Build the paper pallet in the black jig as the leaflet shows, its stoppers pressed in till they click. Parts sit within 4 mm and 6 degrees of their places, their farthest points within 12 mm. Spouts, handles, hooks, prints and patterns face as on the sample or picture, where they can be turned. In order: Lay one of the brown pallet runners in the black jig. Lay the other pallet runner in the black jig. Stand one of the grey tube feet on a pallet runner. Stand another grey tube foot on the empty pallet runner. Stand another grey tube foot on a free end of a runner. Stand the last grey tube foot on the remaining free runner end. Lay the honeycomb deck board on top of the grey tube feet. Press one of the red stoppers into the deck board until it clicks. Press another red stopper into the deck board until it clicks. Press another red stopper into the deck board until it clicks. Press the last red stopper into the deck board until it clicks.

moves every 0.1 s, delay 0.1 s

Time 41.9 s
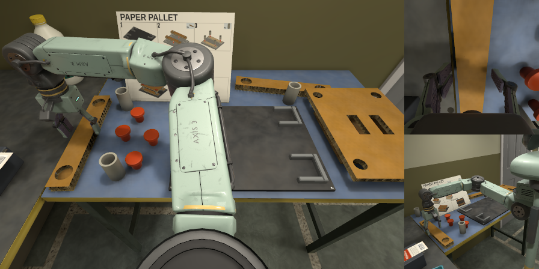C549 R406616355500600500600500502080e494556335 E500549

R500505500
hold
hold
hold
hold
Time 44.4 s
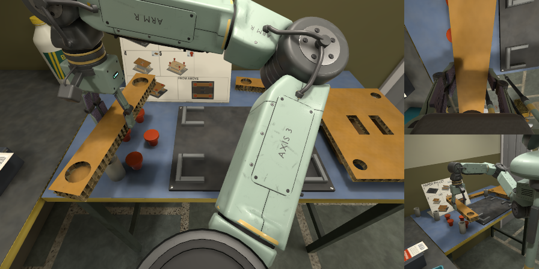C549 R453581332500600501596501473059e542539317 E500549

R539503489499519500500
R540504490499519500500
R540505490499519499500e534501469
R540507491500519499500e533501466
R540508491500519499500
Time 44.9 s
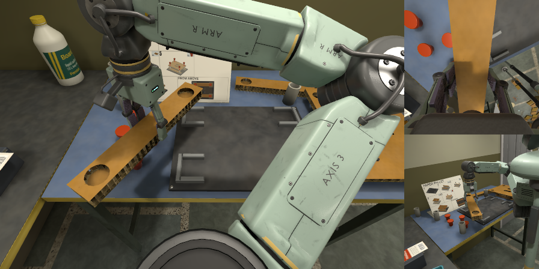C549 R474583326500600500581500442059e561540301 E500549

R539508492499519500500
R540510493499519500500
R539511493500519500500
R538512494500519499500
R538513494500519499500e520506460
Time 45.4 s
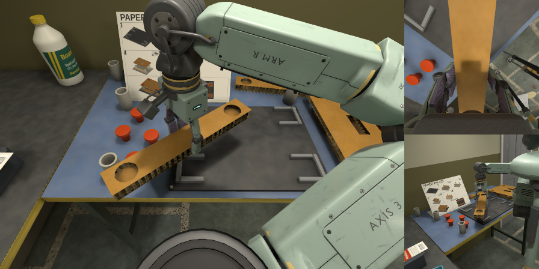C549 R494588322499600500556501417059e576546282 E500549

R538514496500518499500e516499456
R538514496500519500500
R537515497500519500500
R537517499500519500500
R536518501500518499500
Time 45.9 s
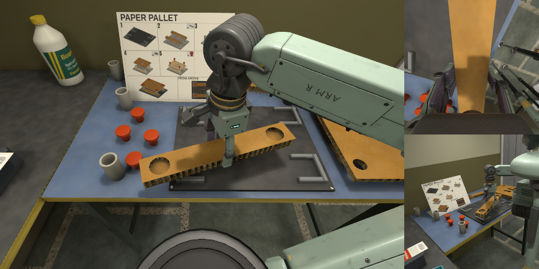C549 R512595320499600500528501404059e582548264 E500549

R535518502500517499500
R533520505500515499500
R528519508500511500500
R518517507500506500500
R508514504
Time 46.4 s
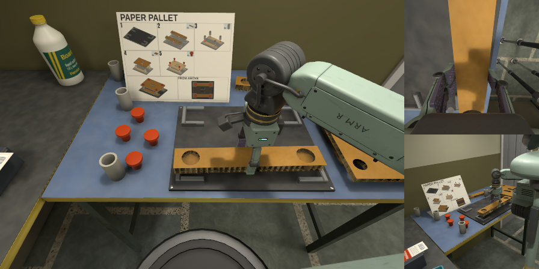C549 R531606322499600500499500400059e586555251 E500549

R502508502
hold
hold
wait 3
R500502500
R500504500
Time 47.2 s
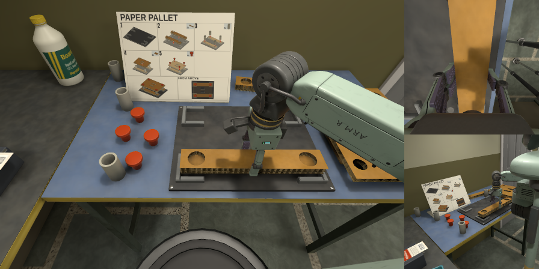C549 R532609323500600500499500400059e586556251 E500549

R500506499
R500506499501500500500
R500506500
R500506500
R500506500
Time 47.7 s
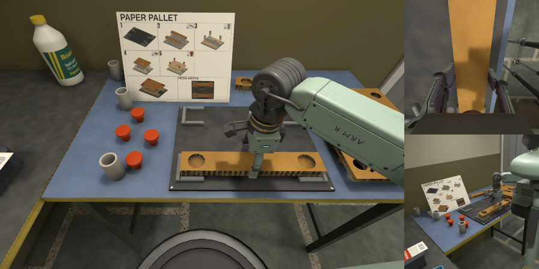C549 R532612323500600501499501400059e587558251 E500549

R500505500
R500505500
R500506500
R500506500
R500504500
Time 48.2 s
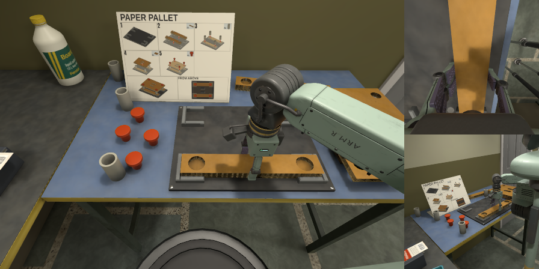C549 R532615323500600501499501400059e587559251 E500549

hold
hold
R500501500500500500516
hold
hold
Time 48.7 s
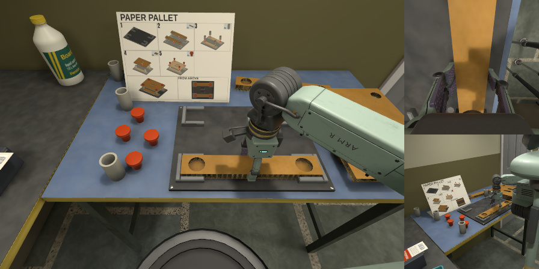C549 R532616323500600501499501400065e587560251 E500549

hold
hold
hold
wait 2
R500490500
R501479501500500500505
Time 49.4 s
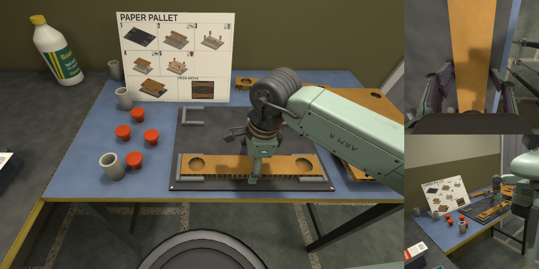C549 R532615323500600501499501400075e587559251 E500549

R509470509500502500500
R518468518499504500500
R528472527499505500500
R533483532500505500500
R537492535500505500500
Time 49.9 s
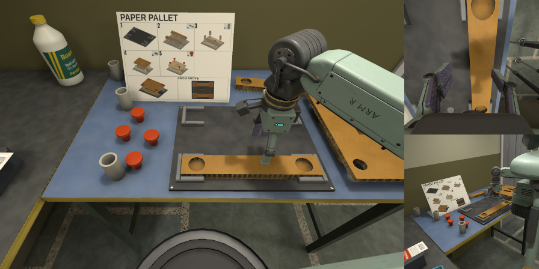C549 R542601333500600500492500400080e586554254 E500549

R538499536500506500500
R536505535500506499500
R534511533500505499500
R529516528500504499500
R521518520501503499500
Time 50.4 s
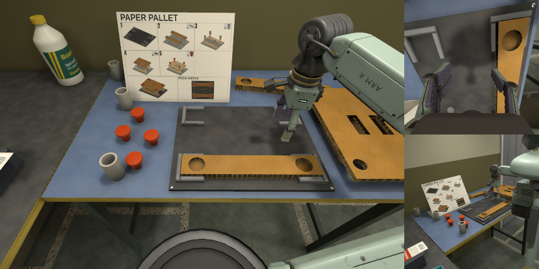C549 R560604350499600499483499401080e585556264 E500549

R512517512501502499500
R505514505
R500508501
R500504500
R500501500
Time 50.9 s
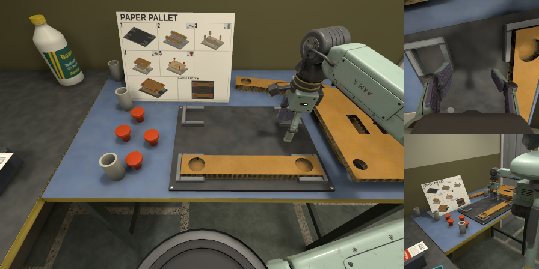C549 R564609353500600500481500402080e585559266 E500549

hold
hold
B507504500
B519511499
B534519499
B544525499
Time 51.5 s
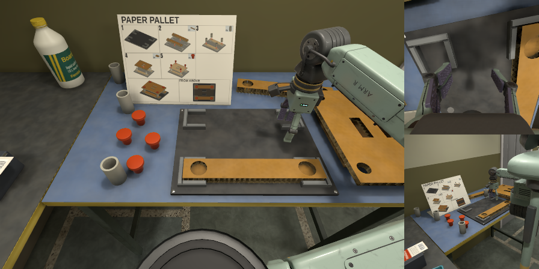C549 R563609353500600500481500402080e586559264 E500549

B551528500
B553529499
B549527499
B541523499
B531517500
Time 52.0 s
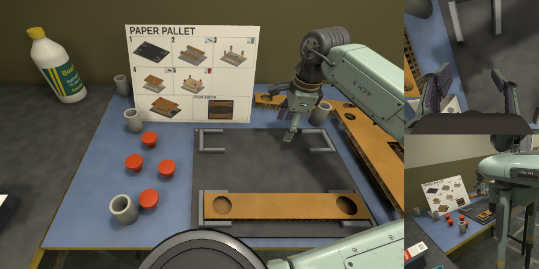C549 R564610353500600500481500402080e587559263 E500549

B517509500
hold
hold
hold
hold
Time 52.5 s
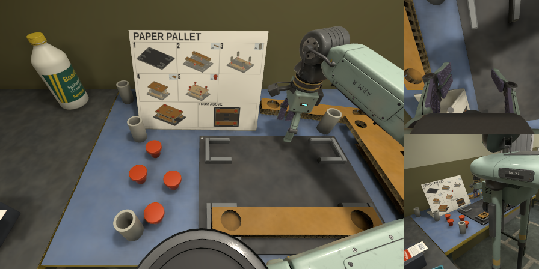C549 R564609353500600500481500402080e585559266 E500549

hold
hold
hold
R507499507
R515498515
R525495525
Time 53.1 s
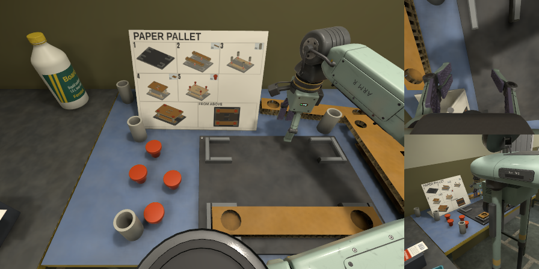C549 R565609354500600500481500402080e585559266 E500549

R531492532
R535489536
R536490536
R537491536
R535494535
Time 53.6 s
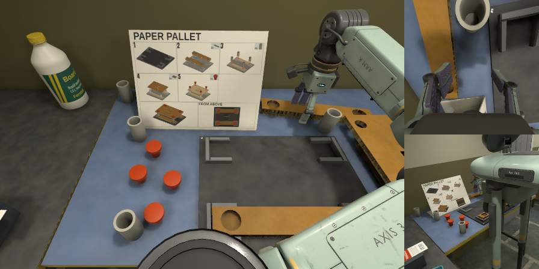C549 R582605371499600499481499402080e579558285 E500549

R529501530
R522508523
R514513514
R506513506
R502508501
